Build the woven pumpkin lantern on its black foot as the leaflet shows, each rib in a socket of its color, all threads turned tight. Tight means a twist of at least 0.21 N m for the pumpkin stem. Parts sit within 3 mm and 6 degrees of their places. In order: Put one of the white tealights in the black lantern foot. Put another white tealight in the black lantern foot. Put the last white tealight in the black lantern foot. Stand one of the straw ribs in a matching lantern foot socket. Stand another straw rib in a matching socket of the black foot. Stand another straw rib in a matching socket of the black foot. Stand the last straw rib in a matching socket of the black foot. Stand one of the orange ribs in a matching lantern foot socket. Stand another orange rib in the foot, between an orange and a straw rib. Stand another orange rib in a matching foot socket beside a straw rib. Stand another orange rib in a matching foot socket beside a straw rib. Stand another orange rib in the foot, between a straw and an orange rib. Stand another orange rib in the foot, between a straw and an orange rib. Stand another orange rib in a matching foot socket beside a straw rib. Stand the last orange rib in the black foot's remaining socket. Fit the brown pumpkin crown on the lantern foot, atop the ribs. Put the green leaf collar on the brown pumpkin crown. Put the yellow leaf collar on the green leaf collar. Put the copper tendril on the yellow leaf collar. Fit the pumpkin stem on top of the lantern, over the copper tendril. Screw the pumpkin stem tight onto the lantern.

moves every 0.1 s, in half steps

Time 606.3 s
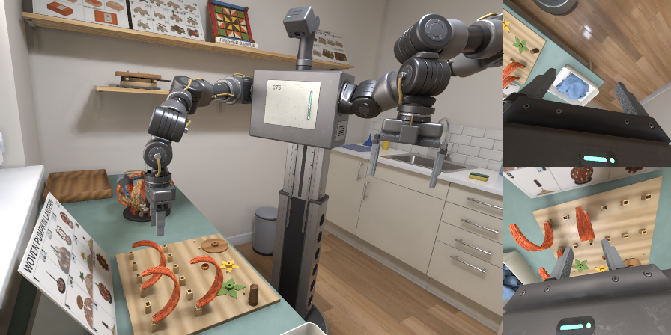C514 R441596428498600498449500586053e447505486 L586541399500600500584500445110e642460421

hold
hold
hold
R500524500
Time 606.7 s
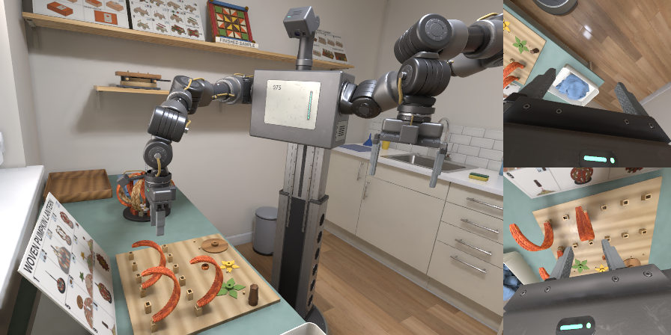C514 R441596428498600498449500586053e447505486 L586541399500600500584500445110e642460421

R500546500
R503566500
R501568498
R500562500
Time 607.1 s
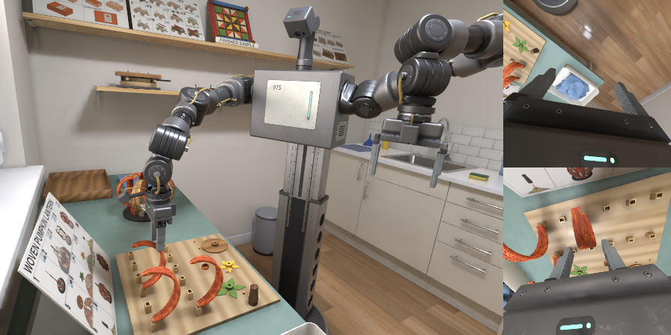C514 R441610428498600499449500586053e452514485 L586541399500600500584500445110e642460421

R500544500
R498522499
R500508500
hold
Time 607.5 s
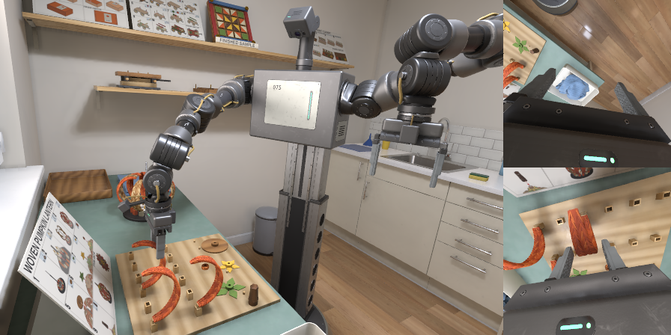C514 R441614427498600498449500586053e456520484 L586541399500600500584500445110e642460421

R500500500500500500460
R500500500500500500460
R500500500500500500460
R500500500500500500460
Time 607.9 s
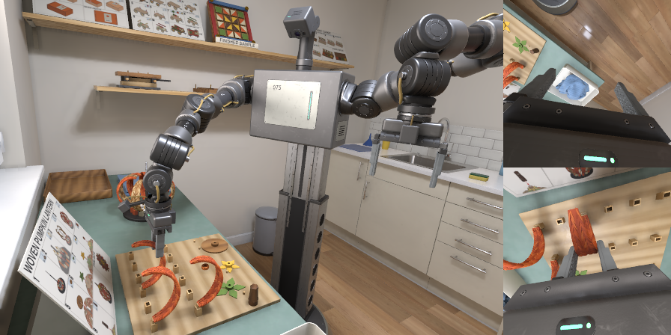C514 R441614427498600499449500586036e456520484 L586541399500600500584500445110e642460421

R500500500500500500490
R500500500500500500490
R500500500500500500490
hold
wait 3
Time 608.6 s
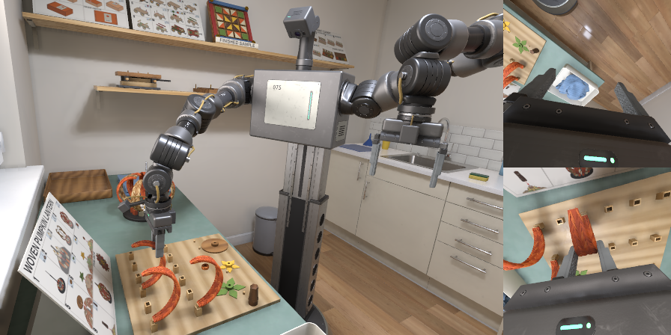C514 R441614427498600499449500586036e457520484 L586541399500600500584500445110e642460421

R500480500
R500460500
R499438502
R500428503
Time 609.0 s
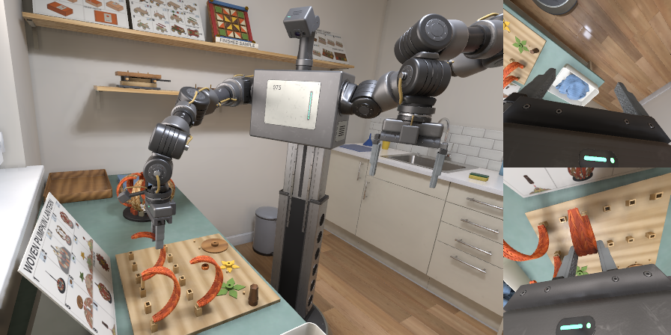C514 R441607427497600499449500586036e452514485 L586541399500600500584500445110e642460421

R499406502
R500386500
R500372500
R498368503500504500500e482392514
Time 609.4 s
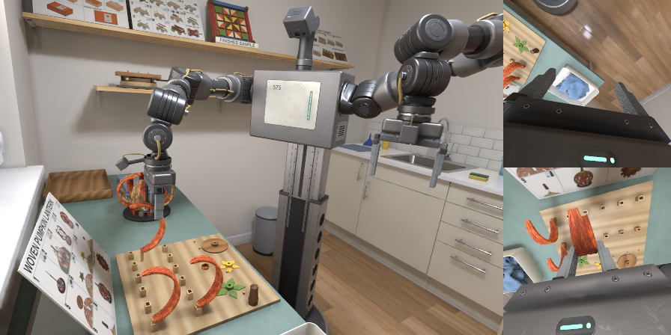C514 R441585427498600498449500586036e445498487 L586541399500600500584500445110e642460421

R482376516500522500500e477394523
R460392535501548498500e467404535
R437440555500576497500e446442549
R419478568498596496500e428470563
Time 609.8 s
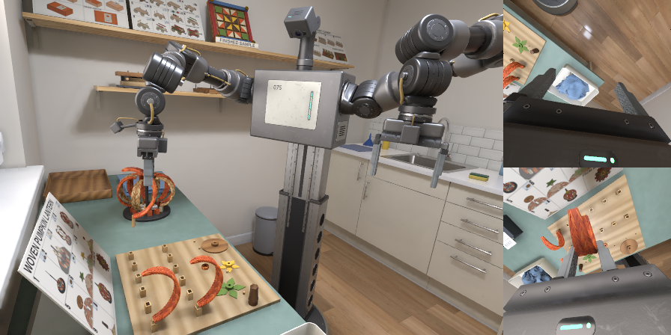C514 R432564435497600498486501599036e437480494 L587541399500600500584500445110e642460421

R409502574498606496500e425490566
R408504572498610496500e433496562
R409504574500612497500e439498564
R415502573500608497500e443508562
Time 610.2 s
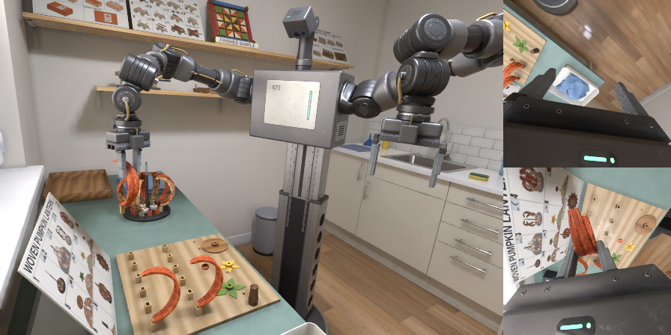C514 R413565450499600499559502580036e423478508 L586541399500600500584500445110e642460421

R414502575501610498500e449504565
R415504573501608498500e456508559
R414504570501602498500e462508559
R422504564501594498500e469506552
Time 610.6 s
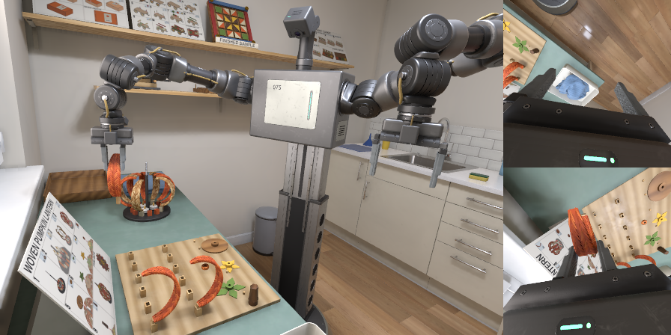C514 R396566464500600499598500519036e413480520 L586541399500600500584500445110e642460421

R441502550500574500500e479502537
R457500535500554500500
R478498518500530500500
hold
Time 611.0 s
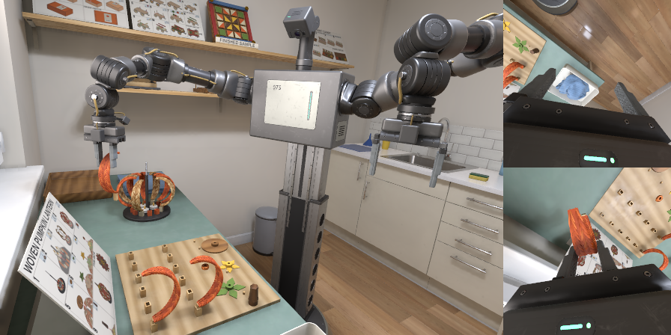C514 R388566470500600499599500486036e409481526 L586541399500600500584500445110e642460421

hold
hold
hold
B500500492
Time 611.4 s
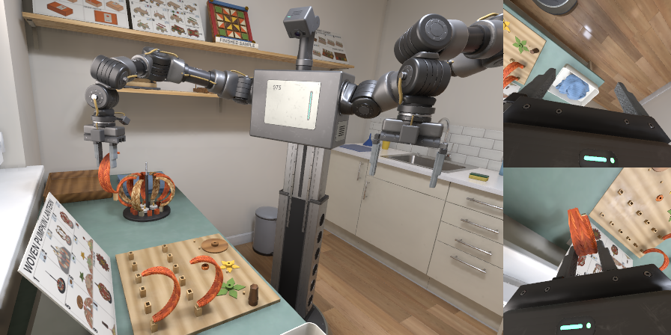C514 R388566470500600500599500486036e409481526 L586541399500600500583500445110e642460421

B500500477
R498502503 L497500500 B500500459
R495502506 L493498502 B500500445
B500500434
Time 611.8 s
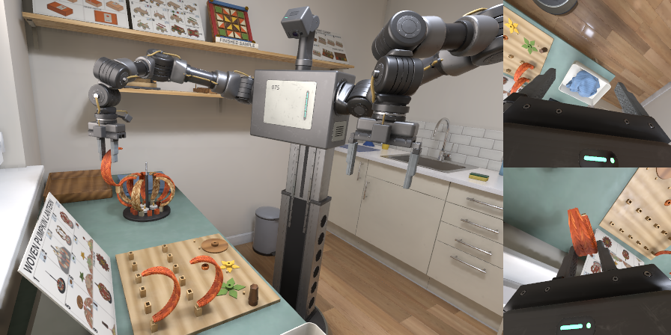C514 R380566492500600500596500474036e408481541 L567541396500600500576500435110e628460413

L495498503 B500500428
R499500504 B500500427
R502498501500502500500 B500500430
B500500439
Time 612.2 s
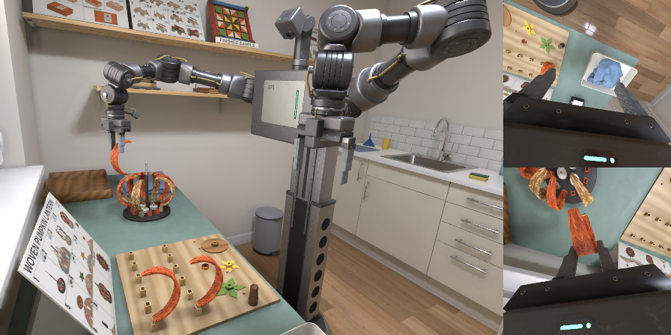C514 R372566525500600499590500456036e409481571 L539541397500600500563500422110e599460401

B500500449
B500500464
R502500497 B500500481
R502498494 L504500498
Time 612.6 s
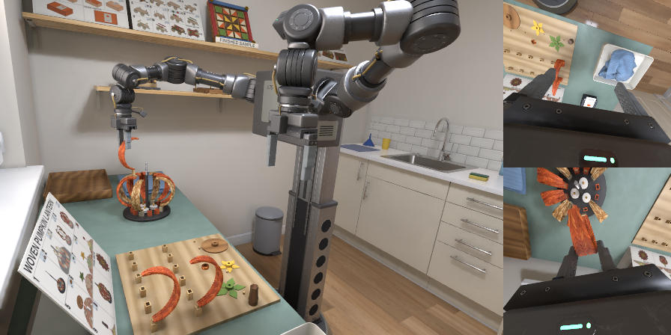C514 R370566546500600499584499446036e413481588 L522541400500600500554500416110e582460398

R503498492502498501500 L508500496
hold
L501500498
hold
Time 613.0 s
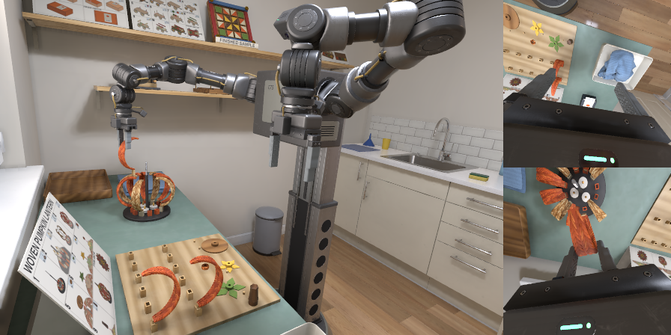C514 R371566544500600500585500447036e413481587 L524541399500600500554500416110e583461398

hold
hold
hold
hold
